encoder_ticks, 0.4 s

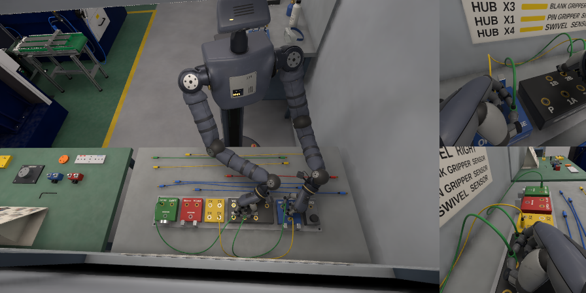R joints 39 -4 -46 62 -29 -110 155, 616 -139 79, 61 -26 -75, -36 -93 3, 2, tips 18 34 106, 18 58 108, 7 45 63, -10 43 55, -22 42 51. L joints 31 12 -19 71 60 -62 -3, 609 58 68, -19 -58 -79, -93 36 -4, 2, tips 18 -35 107, 18 -58 109, 6 -45 63, -10 -42 56, -22 -42 51. Torso joints 806. Base. Camera 760 -217 1053, -49 5 -87, 24 97 -8
2493,2005,1525,2758,1722,793,3806,2,18,34,106,18,58,108,7,45,63,-10,43,55,-22,42,51,2397,2182,1836,2856,2727,1342,2011,2,18,-35,107,18,-58,109,6,-45,63,-10,-42,56,-22,-42,51,806,0,0,2048

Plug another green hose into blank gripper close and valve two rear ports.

2500,2011,1507,2748,1747,797,3821,0,19,49,98,21,42,98,7,45,63,-11,44,55,-22,41,51,2400,2190,1818,2845,2741,1357,2010,0,20,-54,94,23,-38,95,6,-45,63,-10,-42,56,-22,-42,51,805,0,0,2048
